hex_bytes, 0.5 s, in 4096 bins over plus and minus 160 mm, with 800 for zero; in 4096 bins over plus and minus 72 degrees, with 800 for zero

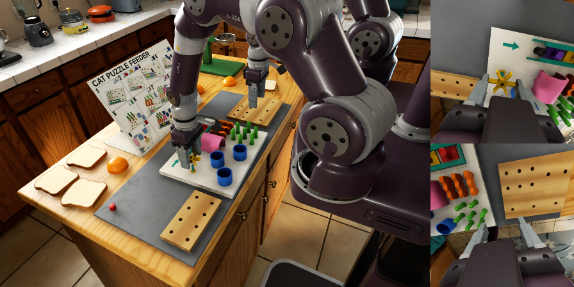R 119 506 861, 0 100 0, 45 0 89, 67. L -105 556 620, -1 100 1, 45 0 89, 57. Base. Camera 640, -4 63 77, 100 6 0

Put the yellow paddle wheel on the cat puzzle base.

8008008008008008004977EE8048918007FE7F27FE800800800
